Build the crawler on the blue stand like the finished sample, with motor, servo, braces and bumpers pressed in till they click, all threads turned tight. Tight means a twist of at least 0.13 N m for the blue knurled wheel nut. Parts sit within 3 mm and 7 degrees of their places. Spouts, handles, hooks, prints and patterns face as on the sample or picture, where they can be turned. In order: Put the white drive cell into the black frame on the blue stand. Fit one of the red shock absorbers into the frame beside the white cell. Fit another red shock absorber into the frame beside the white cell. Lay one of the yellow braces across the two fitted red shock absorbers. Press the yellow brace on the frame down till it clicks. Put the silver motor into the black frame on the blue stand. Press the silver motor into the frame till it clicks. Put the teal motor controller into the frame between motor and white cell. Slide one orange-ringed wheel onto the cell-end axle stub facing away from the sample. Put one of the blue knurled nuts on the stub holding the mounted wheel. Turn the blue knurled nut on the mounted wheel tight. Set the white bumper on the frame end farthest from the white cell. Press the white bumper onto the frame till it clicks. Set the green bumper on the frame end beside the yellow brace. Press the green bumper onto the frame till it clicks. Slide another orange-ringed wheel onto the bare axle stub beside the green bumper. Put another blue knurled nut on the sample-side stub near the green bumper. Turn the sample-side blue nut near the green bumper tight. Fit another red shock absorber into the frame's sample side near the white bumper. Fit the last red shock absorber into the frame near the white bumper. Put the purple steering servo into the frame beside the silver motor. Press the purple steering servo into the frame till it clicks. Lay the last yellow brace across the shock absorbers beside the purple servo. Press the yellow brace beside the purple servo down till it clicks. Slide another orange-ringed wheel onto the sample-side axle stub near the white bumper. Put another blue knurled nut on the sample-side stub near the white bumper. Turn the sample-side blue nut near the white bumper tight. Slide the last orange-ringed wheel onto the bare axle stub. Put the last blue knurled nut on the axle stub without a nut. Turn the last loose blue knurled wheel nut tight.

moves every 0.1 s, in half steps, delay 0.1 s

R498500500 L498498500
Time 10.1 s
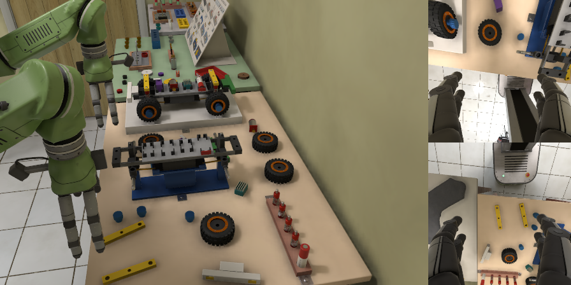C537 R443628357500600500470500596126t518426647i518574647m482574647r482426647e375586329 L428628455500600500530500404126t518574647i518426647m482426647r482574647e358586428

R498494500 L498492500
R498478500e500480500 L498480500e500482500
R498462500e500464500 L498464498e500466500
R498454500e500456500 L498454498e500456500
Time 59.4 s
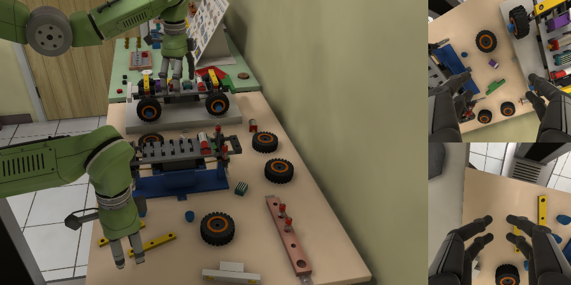C537 R457658362500600499458500591023t519480647i518520647m482519647r482480647e383593342 L475622479500600500527500596100t518558647i518442647m482442647r482558647e405575451

R539482578502488500500
R536494569500488500500
R524510548500492500500
R510516523
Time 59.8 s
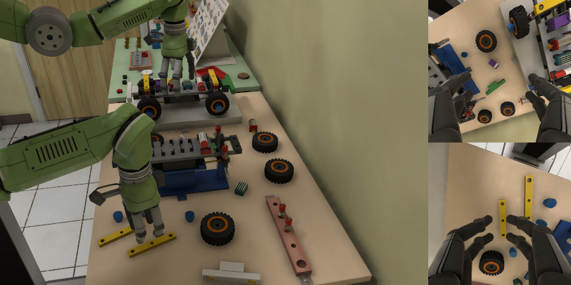C537 R465657376500600499451501587023t519480647i518520647m482519647r482480647e395594343 L476622479500600500527500596100t518558647i518442647m482442647r482558647e405575451

R501514508
R498506500
hold
hold
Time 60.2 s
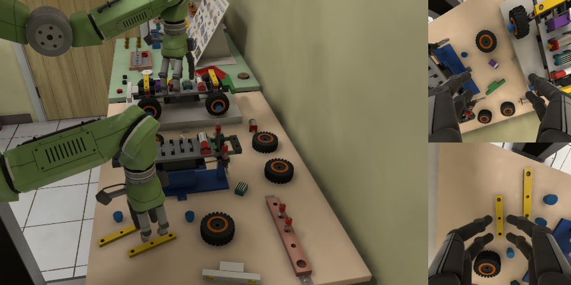C537 R465659377500600500451500587023t519480647i518520647m482519647r482480647e396595343 L475622479500600500527500596100t518558647i518442647m482442647r482558647e405575451

hold
hold
R498506500
R498514498
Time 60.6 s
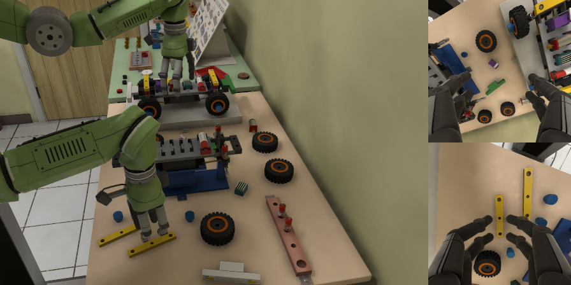C537 R465659377500600500451500587023t519480647i518520647m482519647r482480647e396595343 L475622479500600500527500596100t518558647i518442647m482442647r482558647e405575451

R498526498
R498536498
R498540498
R498540500
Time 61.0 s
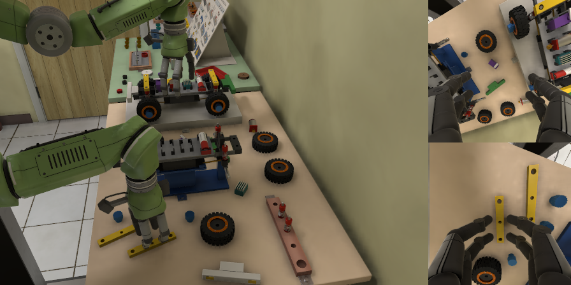C537 R465667376500600500451500587023t519480647i518520647m482519647r482480647e396596343 L475622479500600500527500596100t518558647i518442647m482442647r482558647e405575451

R498530500
R498518500t500504500i500496500m500497500r500503500
R498508500t500506500i500494500m500494500r500505500
R498502500r500505500
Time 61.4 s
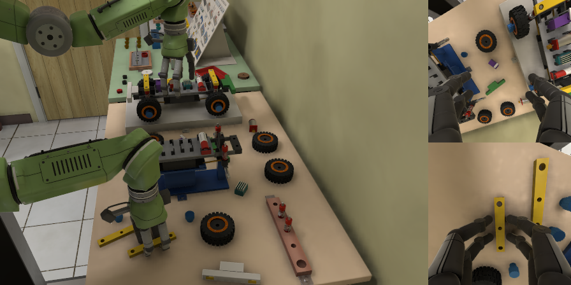C537 R465671377500600500451500587018t519483647i518517647m482517647r482482647e397597343 L475622479500600500527500596100t518558647i518442647m482442647r482558647e405575451

Rt500506500i500494500m500494500r500505500
Rt500501500i500498500m500497500r500506500
Rt500505498i500493497m500494498r500506498
R498502498t500509496i500485494m500486494r500513495
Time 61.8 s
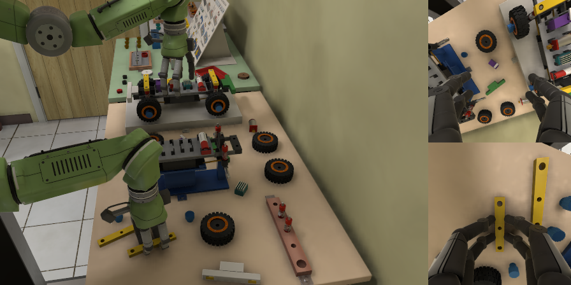C537 R465671377500600500451500587014t519486647i518515648m482515648r482485648e397597343 L475622479500600500527500596100t518558647i518442647m482442647r482558647e405575451

Rt500515493i500479490m500479490r500519490
Ri500479490m500479490r500519490
Rr500519491
hold
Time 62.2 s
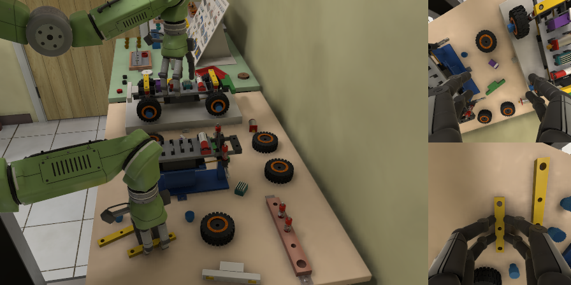C537 R465671377500600500451500587011t519487646i518514647m482513646r482486646e397597343 L475622479500600500527500596100t518558647i518442647m482442647r482558647e405575451

R498496500m500480491
R498486500i500480491
R500468502
R503440506500496498500
R509418515500488500500
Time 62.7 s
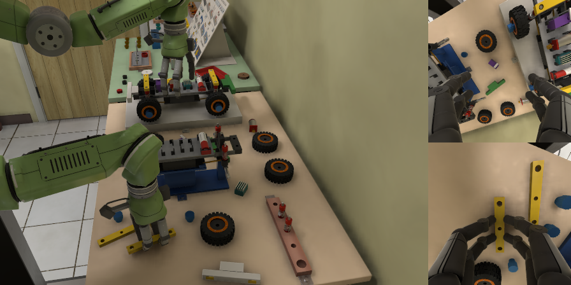C537 R466664377500600500450500587011t519487647i518514647m482513646r482486646e396596343 L475622479500600500527500596100t518558647i518442647m482442647r482558647e405575451

R521406532500474500500
R534404547500460500500
R541414560500448502500
R548428568500442502500
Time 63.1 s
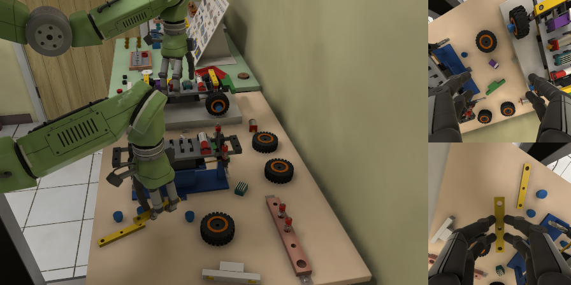C537 R472645386500600500429500570011t519487647i518514647m482513646r482486646e406593348 L475622479500600500527500596100t518558647i518442647m482442647r482558647e405575451

R552442575500442500500
R553452577502442500500
R555460581502442500500
R557464583502442500500
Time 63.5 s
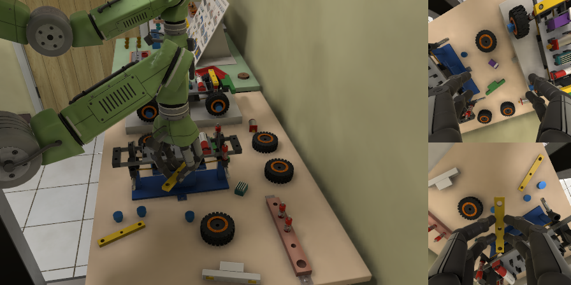C537 R484635403500600500406499534011t519487647i518514647m482513646r482486646e423589359 L475622479500600500527500596100t518558647i518442647m482442647r482558647e405575451

R557468583502442500500
R557472583502444500500
R561476588502452498500
R561480588502462498500
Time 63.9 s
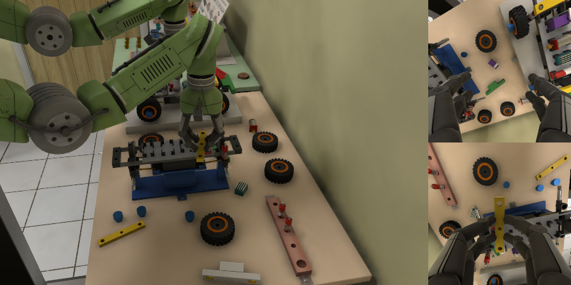C537 R497629422498600500400498494011t519487647i518514647m482513646r482486646e439582374 L475622479500600500527500596100t518558647i518442647m482442647r482558647e405575451

R548490570502476498500
R532500547502488496500
R516506523
R505508508500500498500
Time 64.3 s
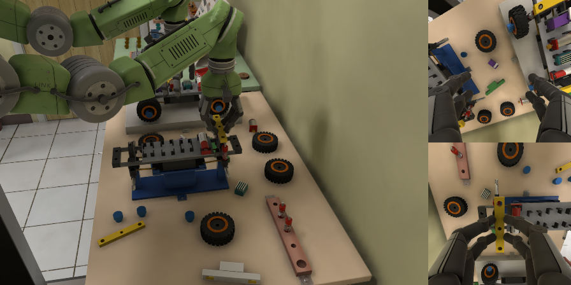C537 R505628433499600501402499481011t519487647i518514647m482513646r482486646e447577383 L476622479500600500527500596100t518558647i518442647m482442647r482558647e404575451

hold
R500502498
hold
hold
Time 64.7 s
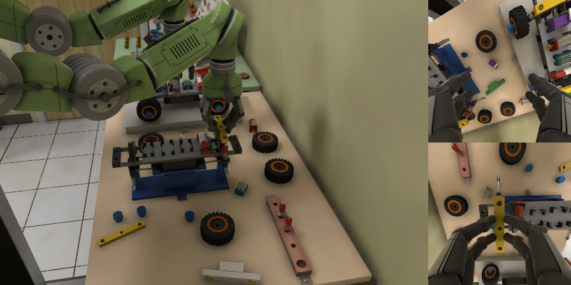C537 R505629434499600500402499482011t519487647i518514647m482513646r482486646e448577384 L475622479500600500527500596100t518558647i518442647m482442647r482558647e404575451

hold
hold
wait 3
R496498496
hold
